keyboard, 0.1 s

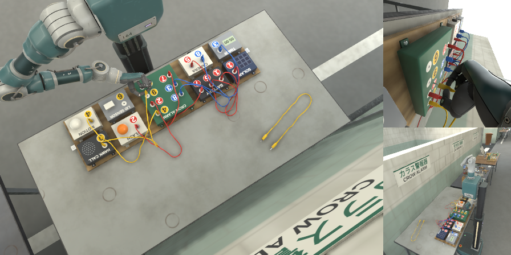R -195 1109 427, 56 50 -66, 76 1 66, 1, tips 18 35 106, 19 56 108, 7 45 63, -10 42 56, -22 42 51. Base. Camera 1187, 0 97 24, 100 0 0

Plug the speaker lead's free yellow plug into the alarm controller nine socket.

> f1 k1 l1 x1
